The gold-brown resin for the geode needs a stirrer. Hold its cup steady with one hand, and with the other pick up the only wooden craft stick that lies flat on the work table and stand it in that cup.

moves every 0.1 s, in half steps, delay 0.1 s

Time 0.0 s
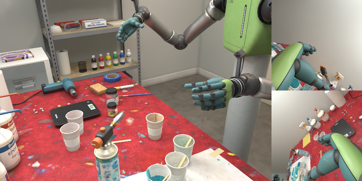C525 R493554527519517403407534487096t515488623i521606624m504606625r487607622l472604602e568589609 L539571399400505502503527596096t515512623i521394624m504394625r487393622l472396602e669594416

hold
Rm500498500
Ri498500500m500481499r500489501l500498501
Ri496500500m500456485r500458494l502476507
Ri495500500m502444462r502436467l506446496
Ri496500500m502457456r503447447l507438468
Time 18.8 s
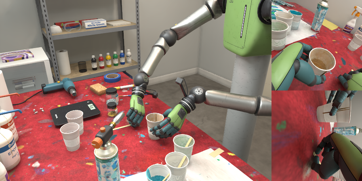C525 R489647469444578474537497407000t518535606i519554608m507544569r490540561l479540555e543573568 L516634448419557515519501598053t515488625i521421625m505420625r488424622l472423609e641613442

R500502503
R500496503m500500497r500501498l500501498
R500490503e488480503 Lt501493499m499501500
R500482500t500503498m500501498r500501499e485476503
R500480500t500502499i500498499r500501499e489480504
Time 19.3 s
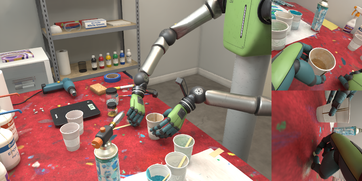C525 R489646470443579475537497407000t518535606i519554608m507544566r490541559l479540553e541569569 L516634448419557515519501598053t515488624i521420625m504420625r488424622l472423609e641613442

R500482500i500498498m500500501r500501500l500500501e491482505
R499482502m500499502r500500501e491482505
R498478499e491480505
R500478500e491480505
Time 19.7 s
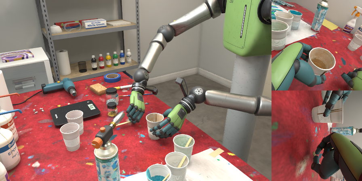C525 R489641470444579475537497407000t517535606i519554608m507544567r490541559l478541554e539565570 L516634448419557515519501598053t516488624i521420626m504420625r488424622l472423609e641613442

R500486500e495488503
Re499496502
hold
hold
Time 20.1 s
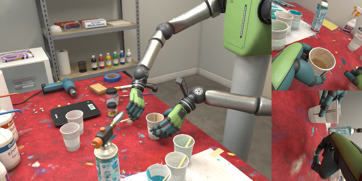C525 R489639470444579475537497407000t517535606i519554608m507543567r490541560l478541554e538564571 L516634448419557515519501598053t516488624i521420626m504420625r488424622l472423609e641613442

R500488500494502498500
R500476500488504496500
R503462500478506493500
R504452498469508491500
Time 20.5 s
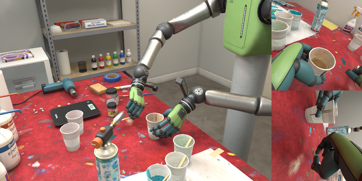C525 R489635469445578471535490407000t517535606i519554608m507543567r490541560l478541554e539566575 L516634448419557515519501598053t516488624i521420626m504420625r488424622l472423609e641613442

R505446497466510488500
R506444492464512487500
R509446489466512485500t500503499i500497499
R510448487468510482500m500500501 Lt499494500r500502500
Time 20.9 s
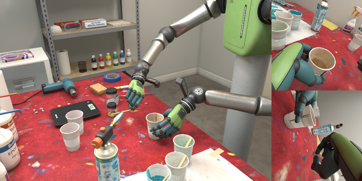C525 R490623467449573456526464410000t517535606i519554608m507543567r490541560l478541554e545575582 L516634448419557515519500598053t516488624i521420626m504420625r488424622l472423609e641613442

R512448484469510481500
R515452481471512479500
R517454478473512476500r500500501l501500501
R517454475474510475500
